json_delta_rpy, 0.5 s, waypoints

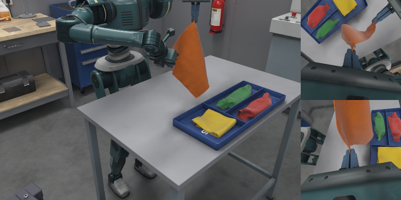R 465 -109 232, -22 70 -68, 96 29 -1, 2. L 456 42 389, 1 -1 -100, -74 -67 0, 2. Base. Camera 1197 -885 665, -65 58 -49, 68 74 -2

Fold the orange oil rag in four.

{"right": {"position": {"x": -19.7, "y": -64.8, "z": 21.9}, "rotation": {"roll": -13.6, "pitch": -3.8, "yaw": -5.9}, "grip": 0.00}, "left": {"position": {"x": -18.8, "y": -36.9, "z": -14.6}, "rotation": {"roll": 0.1, "pitch": 0.0, "yaw": -16.6}, "grip": 0.00}, "base": {"forward": -0.1, "left": -0.1, "turn_left": 0.0}}
